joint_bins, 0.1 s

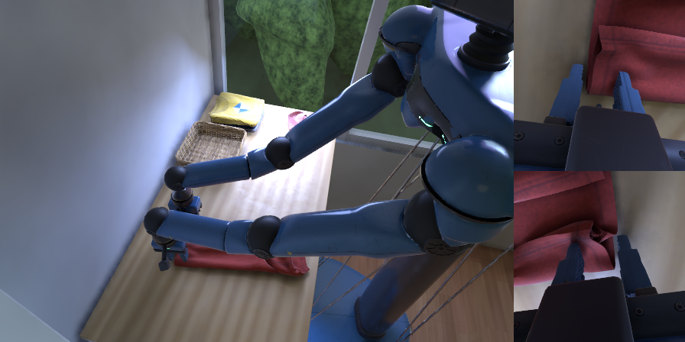R joints -14 41 43 5 -88 -73, 625 -65 22, -8 7 -99, 99 -7 -8, 40. L joints -14 47 32 5 -83 -79, 638 57 22, -8 -7 -99, -100 3 8, 37. Torso joints 679. Base. Camera 369 559 1036, 4 -66 -75, -100 -9 3

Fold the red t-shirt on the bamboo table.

128 128 129 128 128 128 107 128 127 129 128 127 128 100 128 128 128 128
